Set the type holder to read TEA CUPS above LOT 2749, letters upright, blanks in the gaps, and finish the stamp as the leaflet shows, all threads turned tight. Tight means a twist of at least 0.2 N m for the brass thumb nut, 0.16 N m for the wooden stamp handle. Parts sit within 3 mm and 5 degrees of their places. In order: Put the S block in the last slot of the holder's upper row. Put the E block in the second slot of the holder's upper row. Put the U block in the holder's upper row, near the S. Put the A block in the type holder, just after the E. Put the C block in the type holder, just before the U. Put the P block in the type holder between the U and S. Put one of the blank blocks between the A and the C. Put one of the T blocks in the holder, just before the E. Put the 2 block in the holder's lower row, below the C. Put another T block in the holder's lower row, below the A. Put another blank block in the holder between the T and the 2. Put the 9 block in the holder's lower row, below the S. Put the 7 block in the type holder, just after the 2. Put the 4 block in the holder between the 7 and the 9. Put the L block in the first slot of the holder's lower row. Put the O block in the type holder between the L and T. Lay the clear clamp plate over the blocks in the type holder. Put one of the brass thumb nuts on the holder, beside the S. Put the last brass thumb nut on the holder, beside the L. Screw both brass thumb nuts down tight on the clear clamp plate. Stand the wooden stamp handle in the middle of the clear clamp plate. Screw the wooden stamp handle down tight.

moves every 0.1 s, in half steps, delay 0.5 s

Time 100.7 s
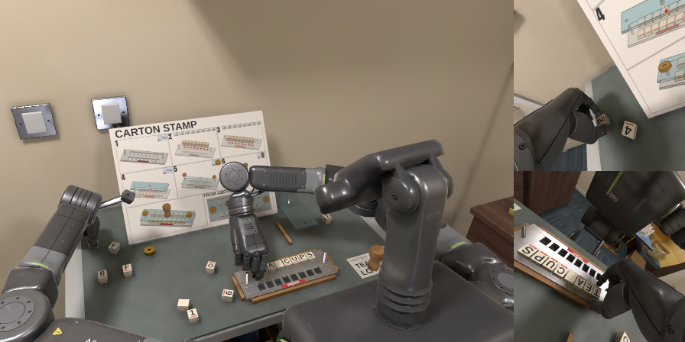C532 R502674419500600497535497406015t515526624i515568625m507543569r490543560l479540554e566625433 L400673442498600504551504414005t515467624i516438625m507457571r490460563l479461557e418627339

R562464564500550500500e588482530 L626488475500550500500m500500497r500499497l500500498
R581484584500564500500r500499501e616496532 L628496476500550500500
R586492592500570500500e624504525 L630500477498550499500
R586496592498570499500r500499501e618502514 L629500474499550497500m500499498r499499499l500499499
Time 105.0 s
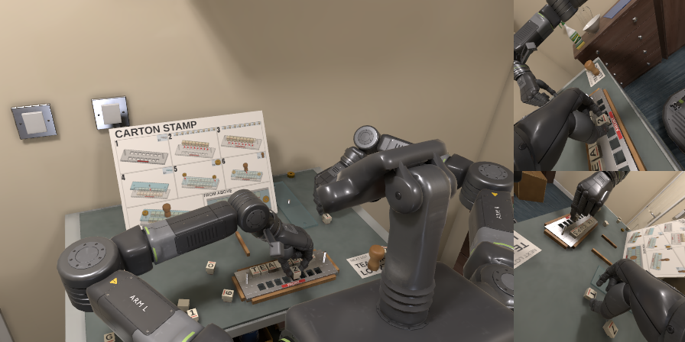C532 R554670474496600498409496459015t515526624i515568625m507543574r490540566l478539559e632624435 L526671417506600502407506464005t516467625i516438625m507455563r490457556l478459551e433629369

R499510497 L498502499
R499508497 L498504499
L499506497
L499506497
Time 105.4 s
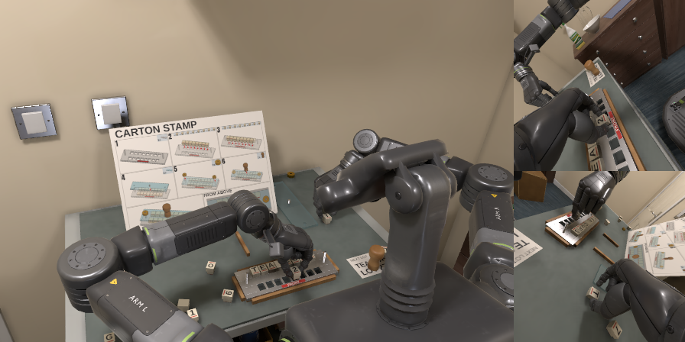C532 R554673473496600498409496459015t515526624i515568625m507543574r490540566l478539559e632625435 L526671417506600502407506464005t516467625i516438625m507455563r490457556l478459551e433629369

L499506497
L499504497
Lt500488496l500499500
hold
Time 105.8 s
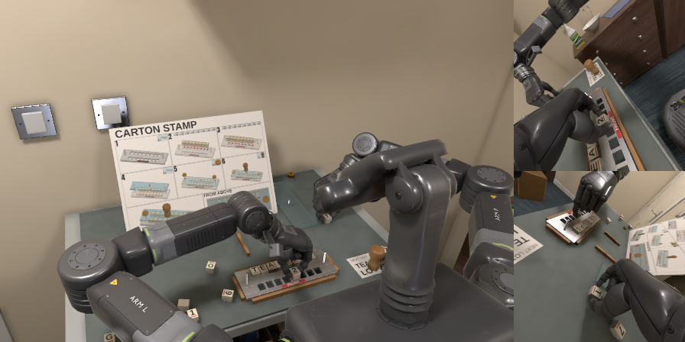C532 R554675473496600498409495459015t515526624i515568625m507543574r490540566l478539559e633626435 L526672417506600502407506464005t516467625i516438625m507455563r490457556l478459551e433629369

hold
Rt500504500i500495500 Lt500493498i501506498
Lt500499500i500501500l500501500
Rt500504500i500495500 Lt500501500i500499500
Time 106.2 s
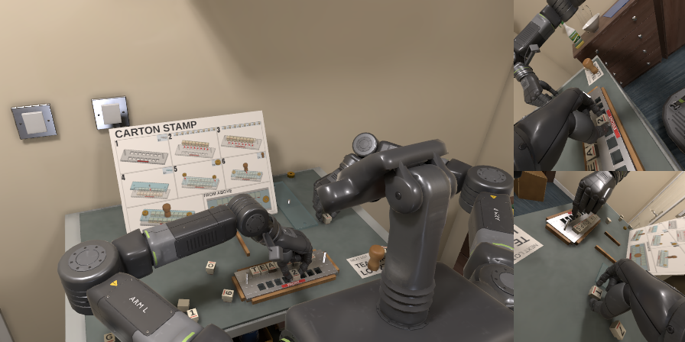C532 R554675473496600498409495459015t515526624i515568625m507543574r490540566l478539559e633626435 L526674417506600502407506464005t516467625i516438625m507455563r490457556l478459551e433630369

Rt500504500i500495500 Lt501502500i500499500
Ri500495500 Lt501502500i500498500
Rt500503500i501495500 Lt500503500i500498500
Rt500502499i500497499 Li500498500
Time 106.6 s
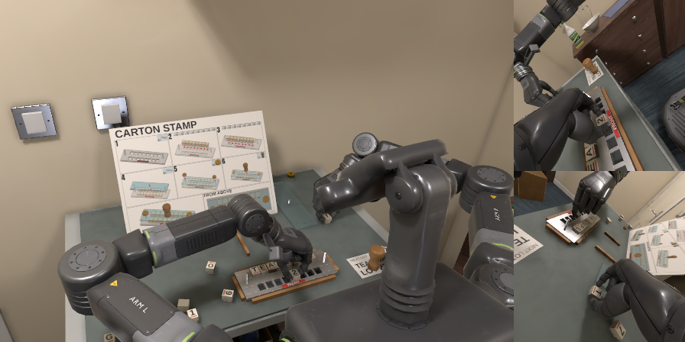C532 R554675473496600498409496459011t515528624i515565626m507543574r490540566l478539559e633626435 L526674417506600502407506464006t515467624i516437625m507455563r490457556l478458551e433630369

Rt500507498i501493497m500500498r500500498l501501498 Lt500503500m500501504r500502503l500500502
Rt501511497i502489496m500500497r500500497 Lt500502500m500500506r500503504l501501503
Rt501511497l501501497 Lm499500506r500502506l501502506
R499492497t501512497m500500497r500500497 Lm499500504
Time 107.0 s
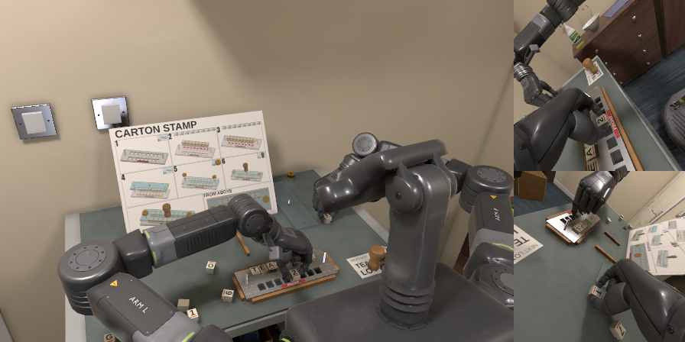C532 R554675473496600498409495459007t515530624i515561626m507543574r490540566l478539559e633626435 L526674417506600502407506464009t516470625i515435625m507455563r490457556l478459551e433630369

R499480497i501490497m500500497r500500497l500500498 Lt499500500m499499503l500500503
R498462495m500500497l500500498 L501492498m500500502r500500502l500500502
R495440488t501511497m500500497r500500497l500500498e496472500 L499482497m500500502r500500502
R480436468e500464496 L494466495502502501500m500500502r500500502l501500502
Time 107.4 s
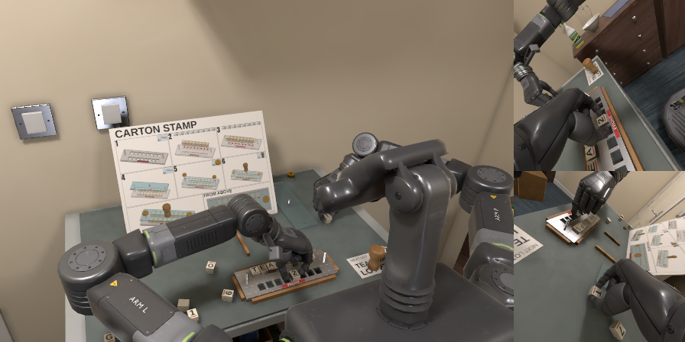C532 R554675473496600498409496459006t515531624i516560625m507543572r490540563l479540557e633626435 L526674417506600502407506464013t516473625i515434625m507456568r490460560l478460554e433630369

R457452432500502500500m500500497r500501497l500501498 L478448489502504501500m500500502r500500502
R442474405 L452444481500508500500m500500502r500500502l501500501
R434488394500502500500m500500497l500501498 L415464469500514500500
R432496393500502500500r499501498l500501498e490482502 L390484461499520502500e452512421
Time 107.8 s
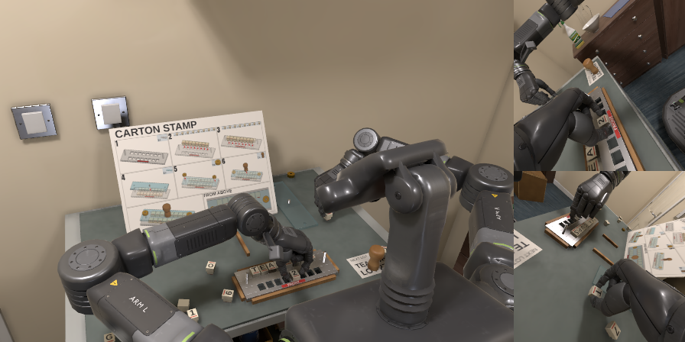C532 R554668473496600498409496459006t515531624i516560625m507544568r490540560l479540555e633623434 L526672417506600502407506464013t515473625i516434625m506456571r490460563l478461558e433629369

R433498391500502500500e482478505 L380494459497522501500m500500501e454512413
R435498392m500501498e472478506 L378496458497522501500e462512414
R435500392499502502500r500502499e462476510 L379498456499522502500e468514415
R436500395e453472510 L383498458499522502500e477510424
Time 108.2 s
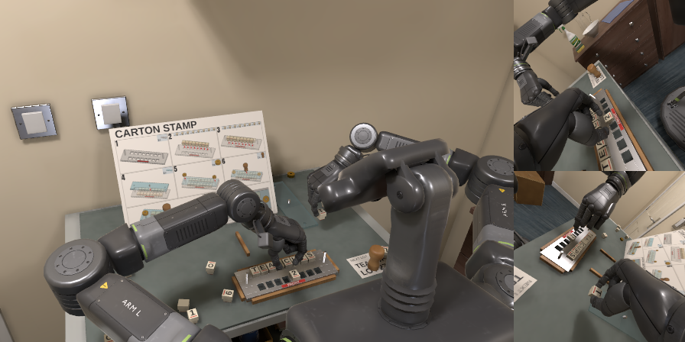C532 R545661458496600499408496460006t515531624i516560625m507544566r490541558l479541553e634619433 L519663414506600503406506468013t515473625i516434625m506456573r490460566l479461559e430627365

R438504396500502500500e444468510 L383498461499522502500e483506431
R448512412500502500500e443472508 L393502463499520502500
R463532435 L411512468499516502500
R480538463499502502500 L442518478499510502500
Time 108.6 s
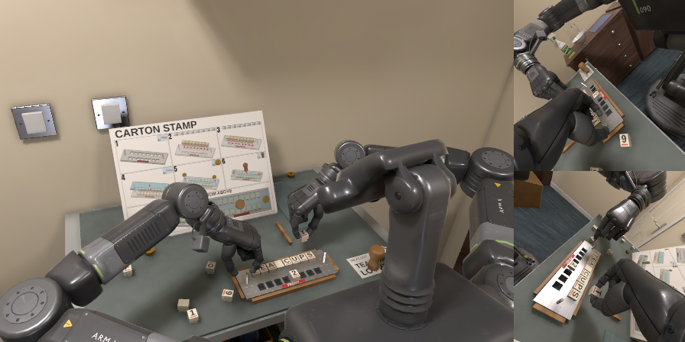C532 R530661435497600499408496461006t515531624i516560625m507544563r490542556l478542551e630614434 L493662406505600501402506483013t515473625i516434625m506456574r490460566l479461559e420629347

R495534487 L475522492
R502522496 L496518498498502504500
hold
R503500499
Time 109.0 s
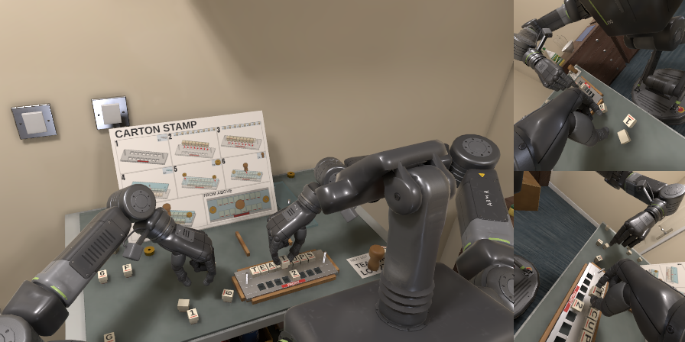C532 R517665414497600499407497463006t515531624i516560625m507545562r490543556l478542551e616607436 L467663397506600501400506499013t515473625i516434625m506456574r490460566l479461559e416631329

L501498498
hold
hold
hold
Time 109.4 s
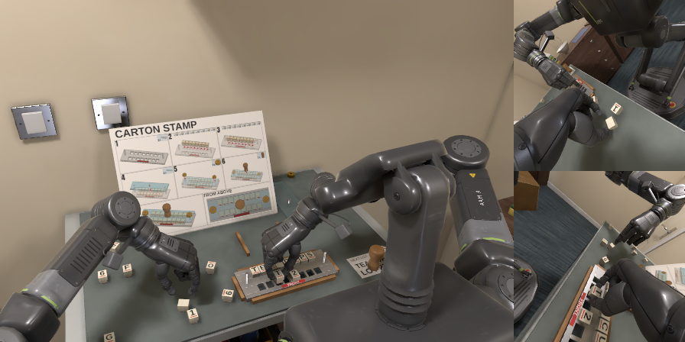C532 R516671412496600499407496463006t515531624i516560625m507545562r490543556l478542551e614609437 L464667396504600501400504501013t515473625i516434625m506456574r490460566l479461559e416632327

R505498503 L506498501
hold
hold
hold
Lt500502500i499498500
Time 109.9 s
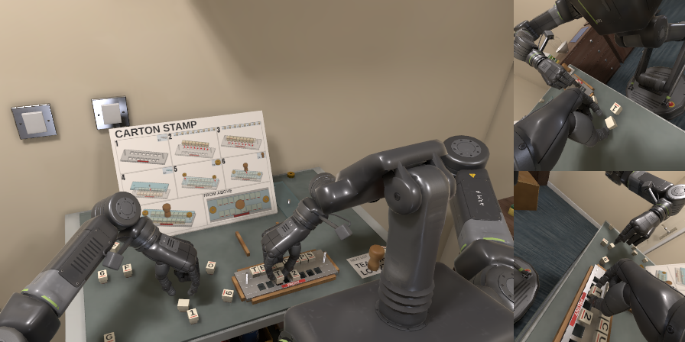C532 R516670412496600499407496463006t515531624i516560625m507545562r490543556l478542551e615609437 L464667396504600500400504501013t515473625i516434625m506456574r490460566l479461559e416632327

R503500499 L504502497t500504500i499496500
L504506495
R503500499499502502500 L503508495i500498500
L502508496
R503500499 L502510496
L503510499
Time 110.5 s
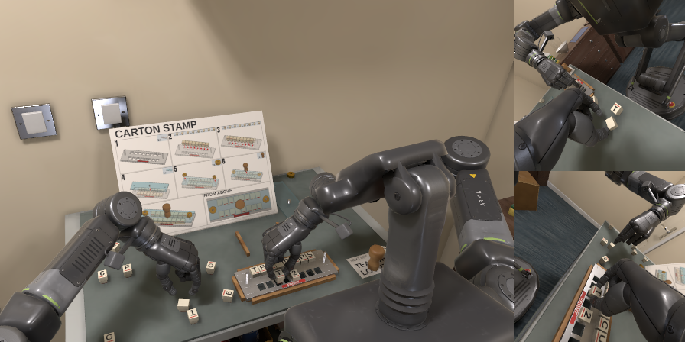C532 R516670413496600499407496463006t515531624i516560625m507545562r490543556l478542551e615609437 L464667396504600500400504501014t515474625i515433625m506456574r490460566l479461559e416633328

R503500499 L503508499
L504508497
L502510496
R503500499 L502510496
